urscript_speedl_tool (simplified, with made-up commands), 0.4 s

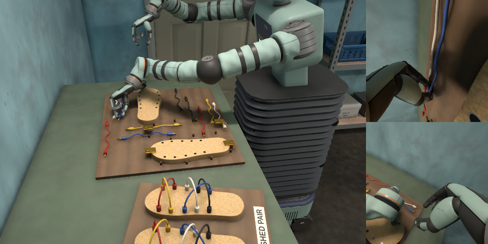R -162 417 1180, 9 89 -45, -98 0 -20, 15, tips 13 20 104, 13 58 105, 5 37 63. L -234 610 954, 8 74 -67, 98 8 20, 0, tips 4 -32 103, 13 -48 106, 6 -38 53. Base. Camera 632, 0 56 83, 100 0 0

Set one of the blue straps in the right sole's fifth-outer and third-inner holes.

right: speedl(in_tool([0.001, 0.001, 0.001, 0.00, 0.00, 0.00]), a=5)
right: rq_move(206)
right: set_thumb([0.000, 0.000, 0.000])
right: set_index([0.000, 0.000, 0.000])
right: set_middle([0.000, 0.000, 0.000])
left: speedl(in_tool([-0.023, -0.003, -0.027, 0.00, 0.00, 0.00]), a=5)
left: rq_move(255)
left: set_thumb([-0.001, 0.007, 0.003])
left: set_index([0.000, -0.004, 0.003])
left: set_middle([0.000, 0.000, 0.000])
set_base([0.000, 0.000, 0.000])
